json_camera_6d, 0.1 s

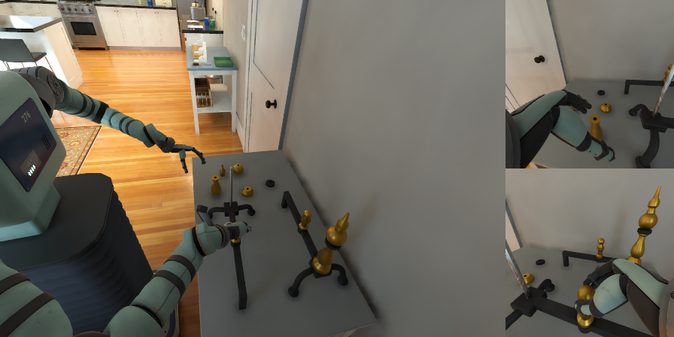R -54 186 740, -12 14 98, 99 -2 12, 25, tips 13 19 105, 18 57 105, 4 57 105. L -235 -11 926, 42 89 18, -68 44 -59, 73, tips 13 3 105, 18 -82 106, 3 -82 106. Base. Camera 1552, 6 -76 -64
{"right": {"position": [-0.054, 0.186, 0.740], "rotation": [-0.040, -0.990, 0.133, 0.992, -0.024, 0.125], "gripper": 0.025, "thumb": [0.013, 0.019, 0.105], "index": [0.018, 0.057, 0.105], "middle": [0.004, 0.057, 0.105]}, "left": {"position": [-0.235, -0.011, 0.926], "rotation": [0.600, -0.128, -0.790, -0.680, 0.439, -0.587], "gripper": 0.073, "thumb": [0.013, 0.003, 0.105], "index": [0.018, -0.082, 0.106], "middle": [0.003, -0.082, 0.106]}, "base": [0.000, 0.000, 0.000]}

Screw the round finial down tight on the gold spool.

{"right": {"position": [-0.054, 0.187, 0.741], "rotation": [-0.017, -0.991, 0.136, 0.995, -0.003, 0.102], "gripper": 0.025, "thumb": [0.013, 0.018, 0.104], "index": [0.018, 0.055, 0.105], "middle": [0.004, 0.057, 0.105]}, "left": {"position": [-0.235, -0.011, 0.926], "rotation": [0.600, -0.128, -0.790, -0.680, 0.439, -0.587], "gripper": 0.072, "thumb": [0.013, 0.004, 0.105], "index": [0.018, -0.082, 0.106], "middle": [0.003, -0.082, 0.106]}, "base": [0.000, 0.000, 0.000]}
